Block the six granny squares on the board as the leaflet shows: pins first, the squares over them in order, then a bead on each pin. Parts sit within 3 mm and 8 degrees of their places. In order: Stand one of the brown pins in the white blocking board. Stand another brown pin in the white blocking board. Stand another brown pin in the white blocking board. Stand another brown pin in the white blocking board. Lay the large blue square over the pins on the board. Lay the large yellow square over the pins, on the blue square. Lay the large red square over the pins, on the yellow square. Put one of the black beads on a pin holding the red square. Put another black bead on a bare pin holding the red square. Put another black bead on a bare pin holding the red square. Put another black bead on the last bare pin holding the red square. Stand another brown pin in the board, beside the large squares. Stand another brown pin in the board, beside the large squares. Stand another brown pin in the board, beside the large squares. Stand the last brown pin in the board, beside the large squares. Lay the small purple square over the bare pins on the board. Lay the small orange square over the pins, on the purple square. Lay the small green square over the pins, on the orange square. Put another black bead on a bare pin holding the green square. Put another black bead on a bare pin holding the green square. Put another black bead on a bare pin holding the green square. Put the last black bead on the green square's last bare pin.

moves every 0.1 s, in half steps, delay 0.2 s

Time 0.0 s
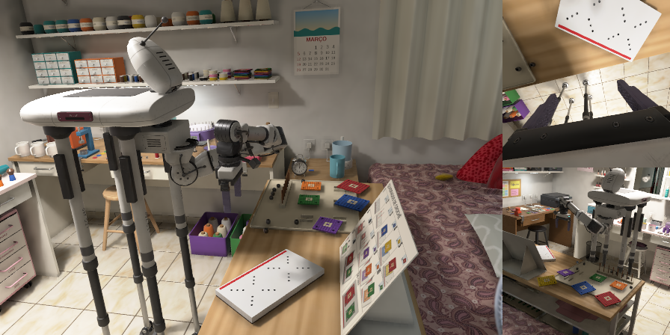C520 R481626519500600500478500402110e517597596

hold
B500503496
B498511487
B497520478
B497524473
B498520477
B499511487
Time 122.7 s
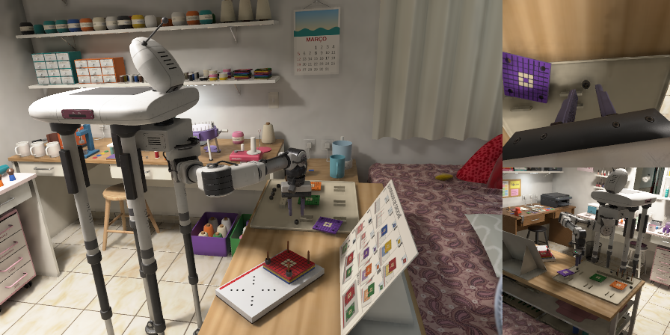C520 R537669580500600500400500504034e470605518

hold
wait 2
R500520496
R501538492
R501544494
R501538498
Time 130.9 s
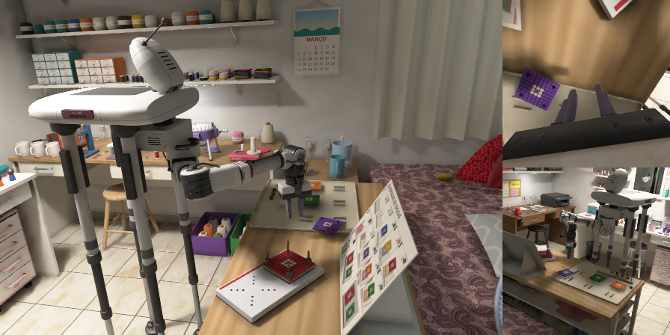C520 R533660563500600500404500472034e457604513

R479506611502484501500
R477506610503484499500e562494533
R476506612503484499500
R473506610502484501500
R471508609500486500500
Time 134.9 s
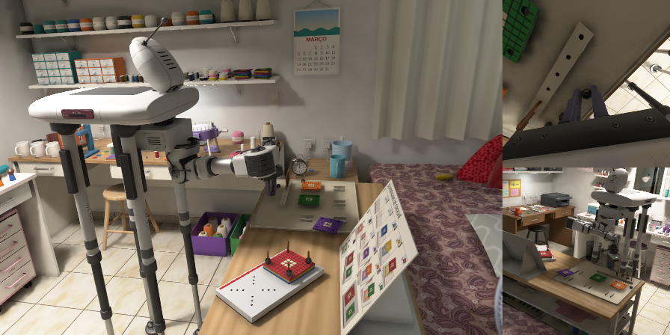C520 R515671636500600500421500439019e502602546

R507476388e408492420
R507478388e405496427
R507480388
R505480387
R505480387
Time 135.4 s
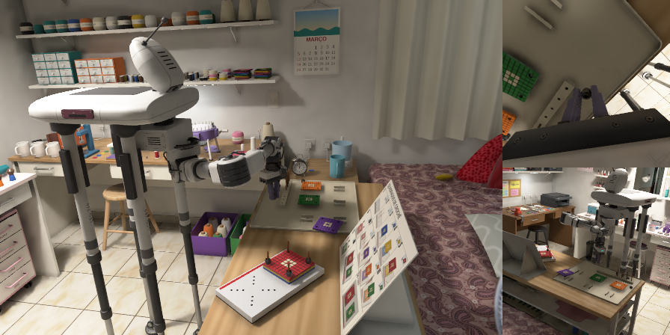C520 R517664608500600500421500439019e480601525

R507480386
R507482388e417504471
R507482388e422502478
R505482387e429504483
R506482385e436508486
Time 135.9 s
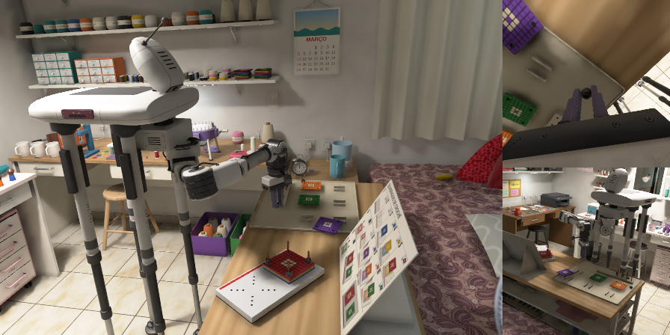C520 R519659578500600501421500439019e456604512

R507484386e446508490
R507484388e457506495
R507484388499500502500e460500496
R507486386
R506488385
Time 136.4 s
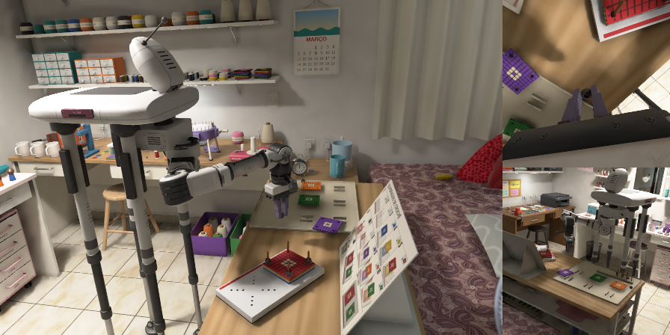C520 R521654548500600501421500439019e439606509

R505492391
R505498411e489498500
R503504436
R502504466
hold
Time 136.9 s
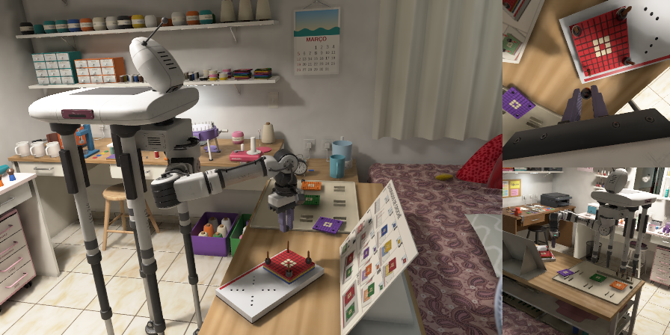C520 R523651520499600501421500439019e434607508

hold
R502500501
hold
hold
hold
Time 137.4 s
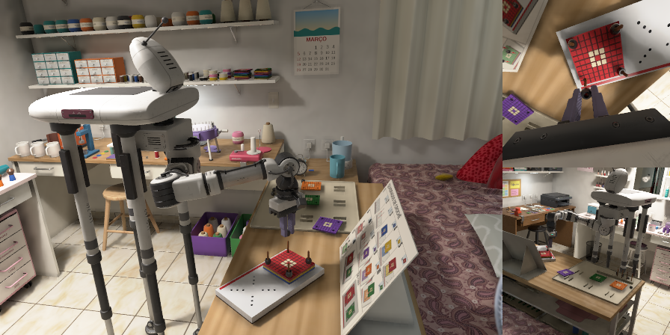C520 R523652515500600501421500439019e433607508

hold
R502514501
R502528501
R501532503
R501526503
R499520502
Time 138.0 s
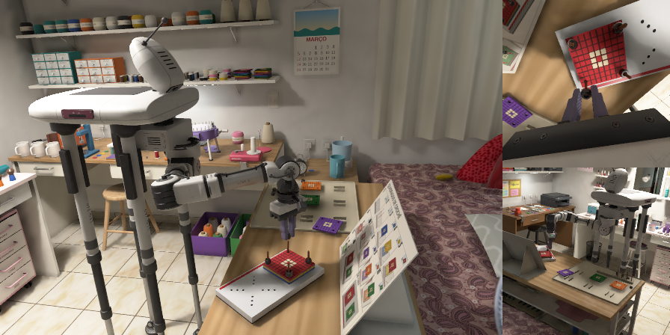C520 R523656515499600501421500439019e434609508

R499518502
R497516503
R496516505
hold
R500506500
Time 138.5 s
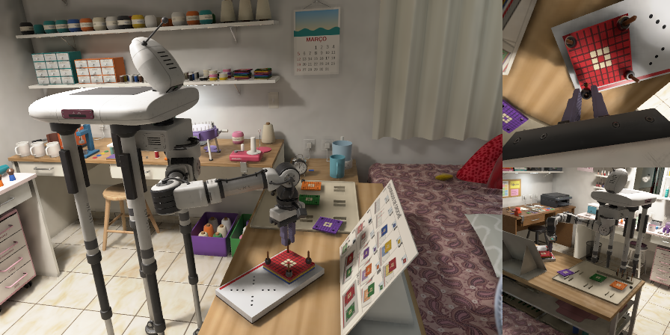C520 R523661516500600501421500439019e433612508

R501516498
R502528496
R501530498e498508499
R500524500
R500512500
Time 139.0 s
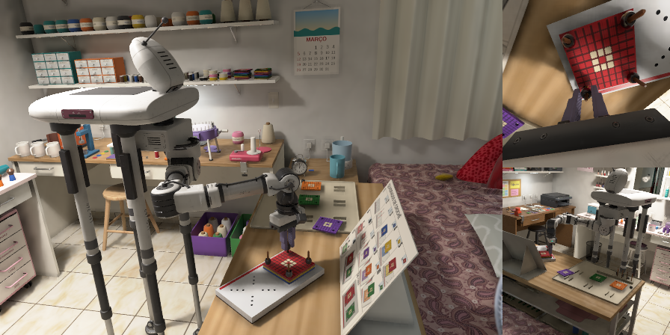C520 R523666516499600501421500439019e433615507

hold
hold
hold
R500500500500500500515
R500500500500500500513
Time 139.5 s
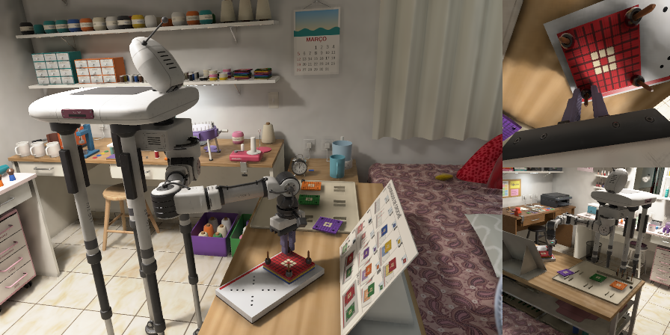C520 R523668516499600501421500439019e433615507

hold
hold
hold
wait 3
R500476500
R501452503
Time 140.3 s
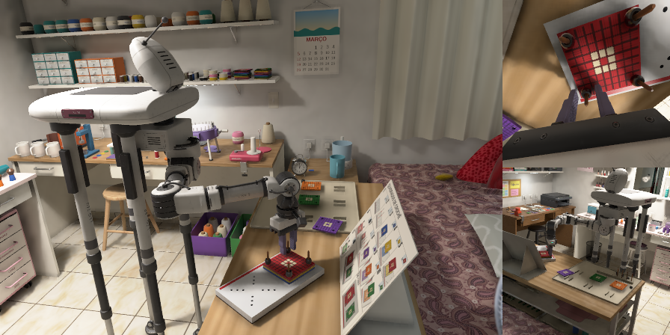C520 R523668516500600501421500439032e433615507

R504438517500498500500
R507438535500496500492e516466504
R513450566500492500500e524466506
R519466593500488500500e534474506
R522480605500486500500e545484506
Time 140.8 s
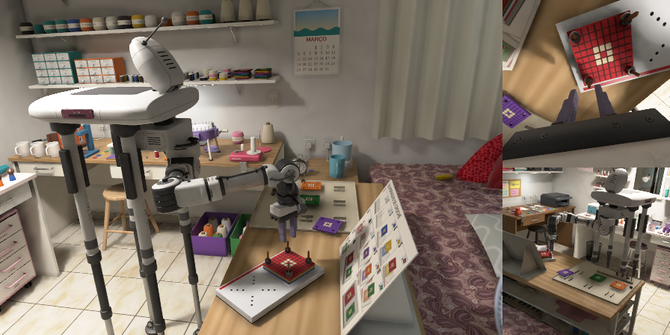C520 R524656519500600501422500438032e434610508

R523486610500486500500e555490508
R523492610502486501500e554488510
R523496610503486499500
R521498609503486499500
R520498611500484500500
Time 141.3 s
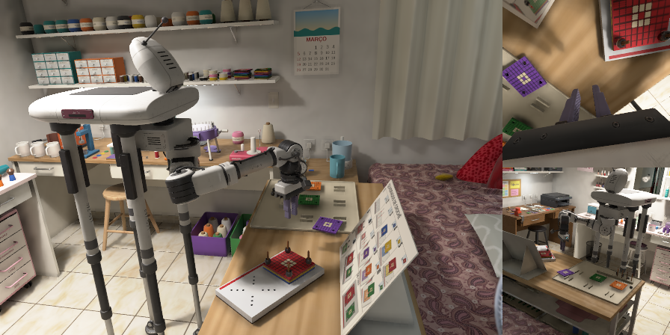C520 R529651546500600500430500429024e447605510

R518498610500484500500e573484527
R517500612500486500500e575482532
R514500610503486499500e574488536
R514500610503486499500e576492541
R509498611500486500500e576490546
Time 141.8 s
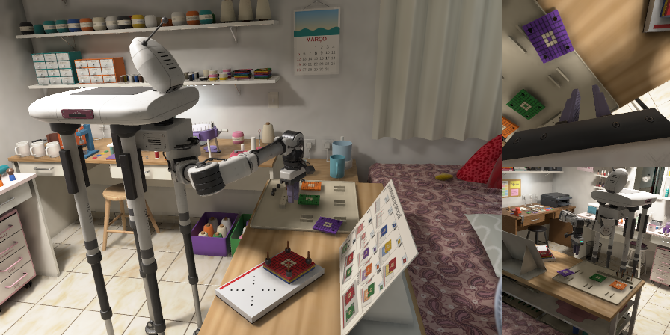C520 R534650575500600500440500420024e465602516

R507498612500486500500e576488552
R504498613501486498500e573490557
R502498612503486499500e570492560
R498498612502486501500e568490566
R496500611500486500500
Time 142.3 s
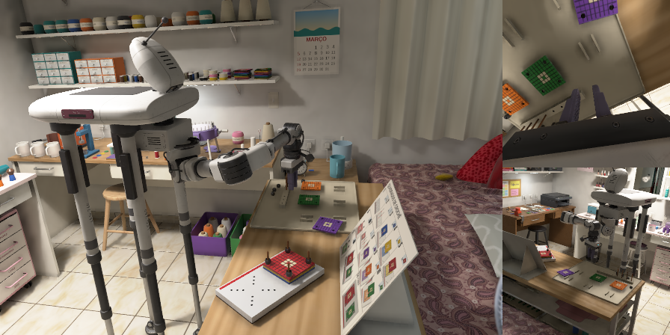C520 R536650605500600500451500413024e486599529

R496502611501486498500
R496502611503486499500
R494504611502486501500e553494584
R494508606500486500500
R494514585501488498500
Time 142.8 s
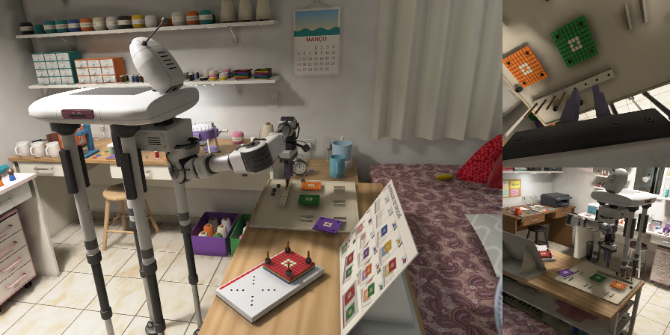C520 R534650635500600501463501407024e503597549

R495518557501492498500
R499512528
R500504511
hold
hold
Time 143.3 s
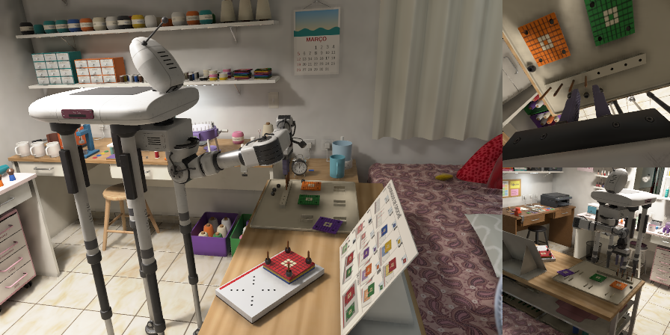C520 R533653654500600500471500404024e511598565

hold
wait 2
R501518498499500502490
R501536498
R501544498e503512499
R500540500e503512499
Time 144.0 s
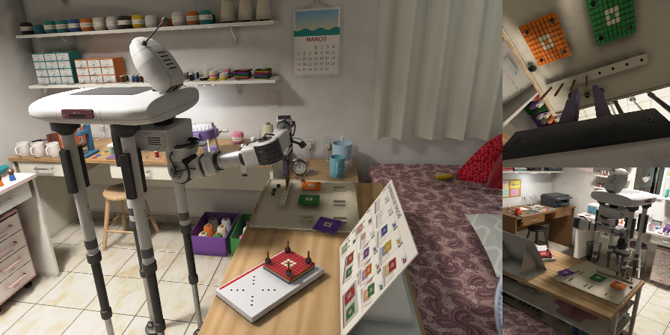C520 R533654654500600501471500404024e512599565

R498534499
R498528499
R501518498
hold
hold
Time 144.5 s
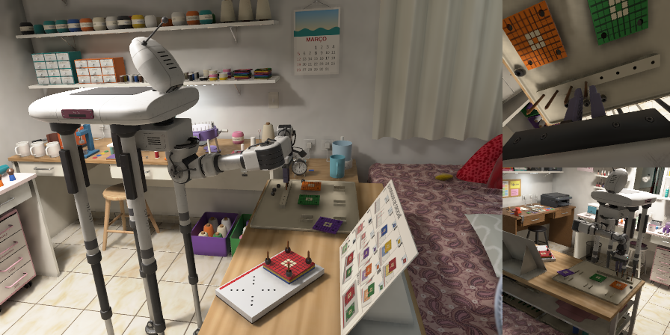C520 R533664654500600500471500404014e513603565

R500500500500500500486
hold
hold
hold
hold
hold
